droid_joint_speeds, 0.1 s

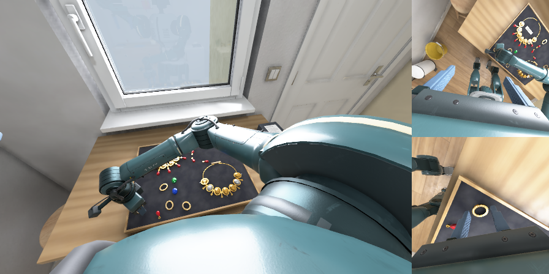R joints 66 9 -97 83 -113 77 -28, 408 28 839, 1 0 -100, 96 29 1, 46. L joints 136 37 -104 100 -52 98 -119, 389 151 1276, 0 0 -100, 0 -100 0, 110. Torso joints 471. Base. Head -39 44. Camera 93 -52 1403, 56 -46 -69, -63 -77 0

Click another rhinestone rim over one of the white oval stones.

[-0.03, -0.02, -0.02, -0.04, -0.02, -0.03, 0.00, 0.59, 0.00, 0.00, 0.00, 0.00, 0.00, 0.00, 0.00, 0.00, 0.000, 0.000, 0.000, 0.00, 0.00, 0.00]
